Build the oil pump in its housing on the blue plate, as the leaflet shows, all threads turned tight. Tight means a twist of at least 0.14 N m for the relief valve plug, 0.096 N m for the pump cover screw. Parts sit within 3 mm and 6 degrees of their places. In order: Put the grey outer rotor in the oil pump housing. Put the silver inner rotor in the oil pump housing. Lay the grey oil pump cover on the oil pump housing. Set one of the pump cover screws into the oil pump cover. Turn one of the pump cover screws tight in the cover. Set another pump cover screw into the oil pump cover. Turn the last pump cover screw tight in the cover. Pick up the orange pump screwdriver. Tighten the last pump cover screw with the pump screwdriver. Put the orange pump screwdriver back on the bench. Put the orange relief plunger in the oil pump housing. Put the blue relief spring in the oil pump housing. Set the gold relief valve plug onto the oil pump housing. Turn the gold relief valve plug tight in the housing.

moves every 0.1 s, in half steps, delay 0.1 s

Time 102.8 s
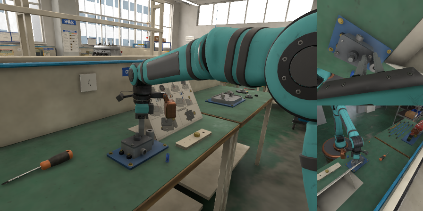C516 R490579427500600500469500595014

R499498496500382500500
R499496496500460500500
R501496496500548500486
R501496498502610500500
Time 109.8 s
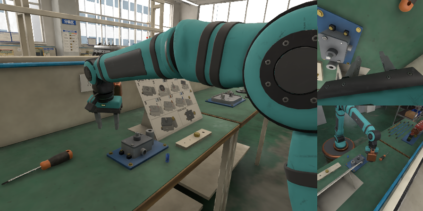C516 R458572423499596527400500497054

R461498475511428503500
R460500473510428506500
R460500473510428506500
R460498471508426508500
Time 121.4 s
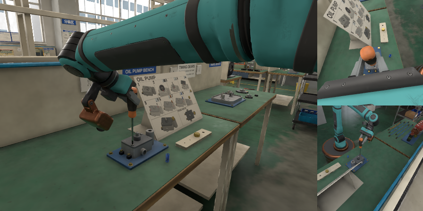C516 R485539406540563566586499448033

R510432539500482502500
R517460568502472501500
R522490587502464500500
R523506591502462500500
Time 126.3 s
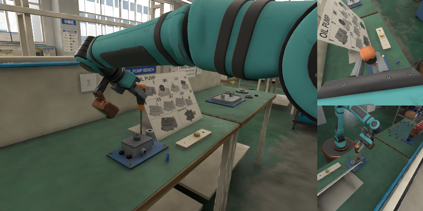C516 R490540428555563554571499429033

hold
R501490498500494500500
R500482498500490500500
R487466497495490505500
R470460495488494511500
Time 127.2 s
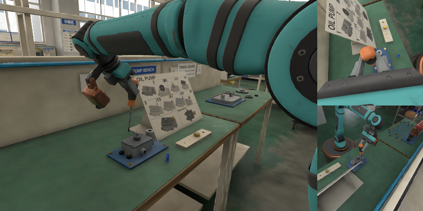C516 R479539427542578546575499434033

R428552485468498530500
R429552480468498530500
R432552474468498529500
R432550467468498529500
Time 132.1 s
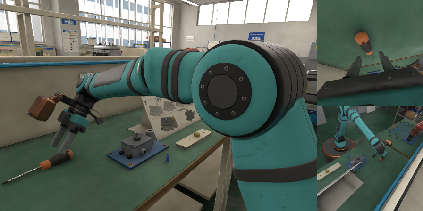C516 R425577391460582458572500430052

R537492431505542495500
R538498431505544495480
R540498428505544495500
R540498430505544495500
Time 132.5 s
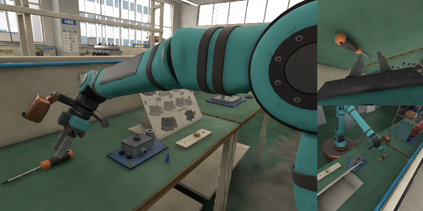C516 R432577379453584472550499413032

R540496430503544495500
R540496430502544493500
R540498430502544493500
R540498430502544493500
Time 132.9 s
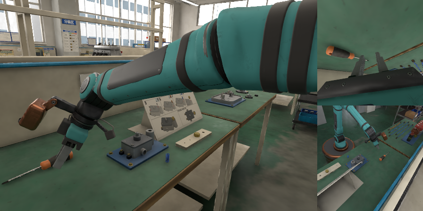C516 R439576366451586487524499403032

R542498430502544493500
R542498430501544494500
R544498429501544494500
R544498429501544494500
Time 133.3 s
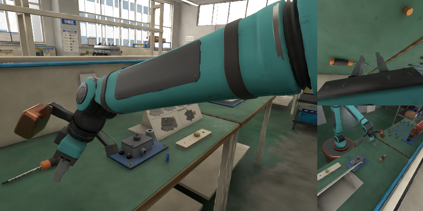C516 R446577353453588502496500400032

R544496429499544494500
R544498429499544494500
R544498429499544494500
R545500431498542492500
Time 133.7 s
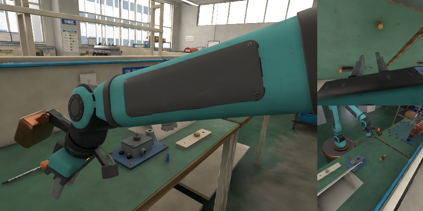C516 R453577342457590512471500404032

R540510437497538495500
R534524446497534495500
R522534464497522497500
R512534483
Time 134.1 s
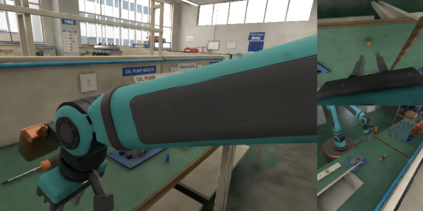C516 R460580331465591520450500414032

R505524495
R502510500500500500500
hold
hold
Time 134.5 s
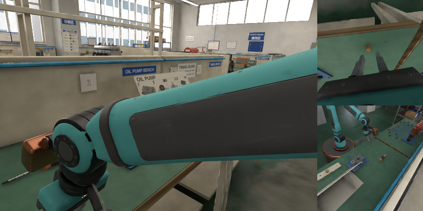C516 R461584330466592521448500415032

hold
hold
R502498500
R502498501
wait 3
R502512500
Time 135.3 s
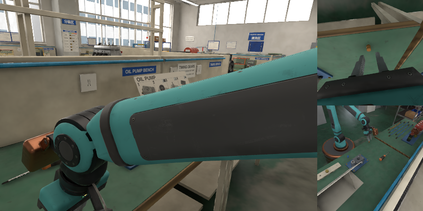C516 R461584330466592521448500415032

R504524499
R504532499
R504528499
R502516500
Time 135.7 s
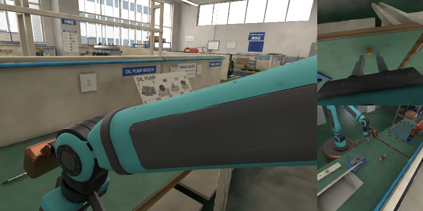C516 R461588330466592521448500415032

hold
R501500498
R501498498500500500475
hold
R500498500
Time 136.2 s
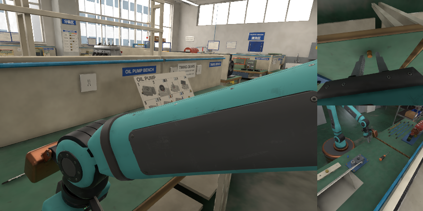C516 R461590330466592521448500415022

hold
hold
hold
R502478501
R506456507500502500500
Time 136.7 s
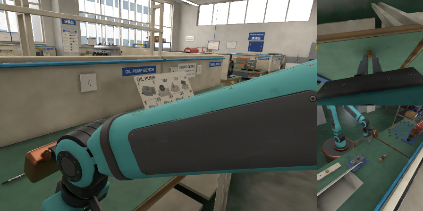C516 R461589330466592521448500415013

R520438532500506500500
R536438561500510500500
R551452588500512500500
R558466601502516500500
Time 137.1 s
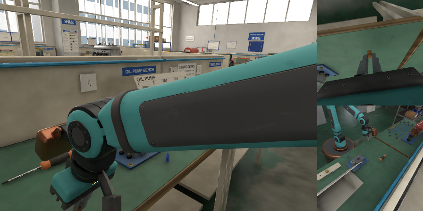C516 R466579340467592522444499417013

R561476606502516500500
R562478610502518500500
R560478611502516500500
R558478611502518500500
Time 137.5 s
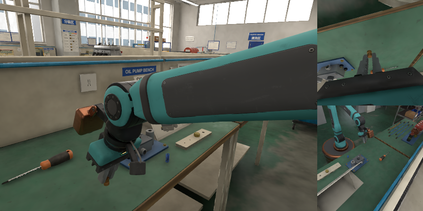C516 R477575359469592525435499424013

R553476613502518500500
R549478616502518500500
R546478618502516500500
R542478619502516500500
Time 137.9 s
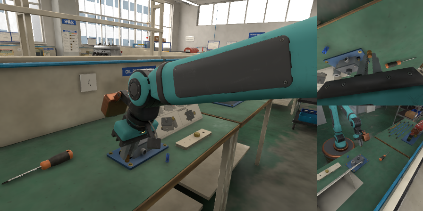C516 R486571380471591529428499431013

R538478618501518498500
R534478619501518498500
R530478620502516500500
R526478623502516500500
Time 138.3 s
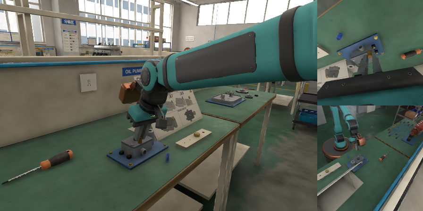C516 R492567402475592531421499439013

R524478622502516500500
R523480618502516500500
R522494606502516500500
R517510586502512500500
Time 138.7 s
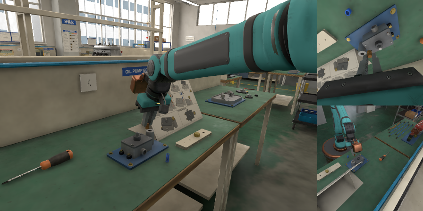C516 R496565422478592534416500446013

R511524553502508500500
R506528523
R503518503
hold
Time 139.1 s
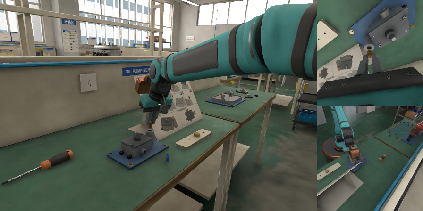C516 R498569431480591535413500450013

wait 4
R499498496
hold
R499496496
hold
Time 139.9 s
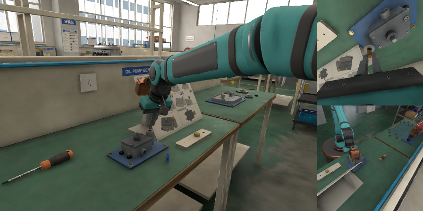C516 R498570431480591535413500450013

hold
hold
R501498498
R501502496
R501506496
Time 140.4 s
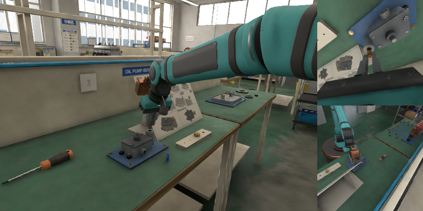C516 R498570431480591535413500450013

R499508496
R500510498
R500510498
R501510498
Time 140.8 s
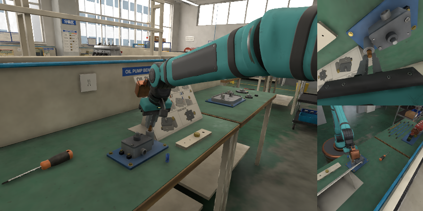C516 R498572431480591535413500450013

R501510498
R501510498
hold
hold
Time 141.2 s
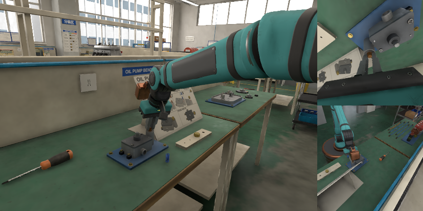C516 R498574431480591535413500450013

hold
R500496498500500500510
R500496498500500500509
hold
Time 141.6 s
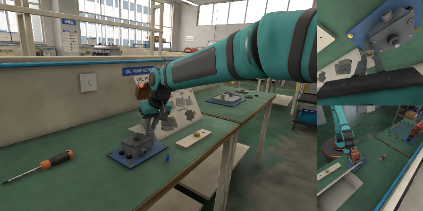C516 R498574431480591535413500450022

hold
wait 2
R504476493
R512458483500502500509
R534460454500504500500
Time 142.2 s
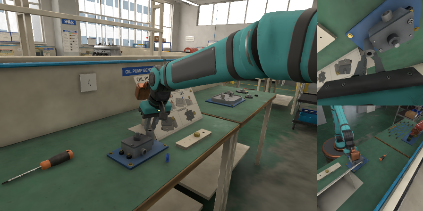C516 R498573431480592535413500450022

R556482426500508500500
R572506406502510501500
R574522401502510501500
R567538411500508500500
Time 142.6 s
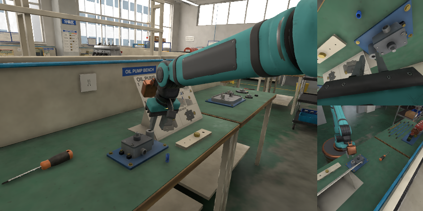C516 R508570418481591537411500455031

R554548429500506498500
R534550454
R517542477500502500500
R506526492
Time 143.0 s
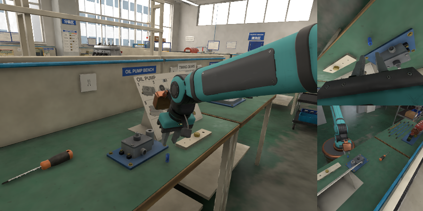C516 R516578407483591538409500458031

hold
hold
hold
R494502493
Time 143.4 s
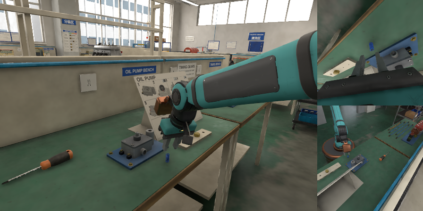C516 R517581406483591537409500458031

R487510489
R487518489
R492524494
R499524496
